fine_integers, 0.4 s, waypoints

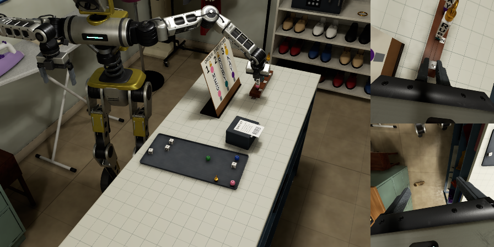R 356 -69 332, 0 0 -100, 0 100 0, 110. L -138 729 89, -46 9 -88, 19 98 0, 17. Base. Camera 1460 680 1113, -75 -16 -64, -18 98 -4
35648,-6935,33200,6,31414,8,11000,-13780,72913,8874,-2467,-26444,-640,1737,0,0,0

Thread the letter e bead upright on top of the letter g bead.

35639,-6962,33209,5,31414,4,11000,-13757,72915,8880,-2473,-26446,-637,3037,-3,3,0
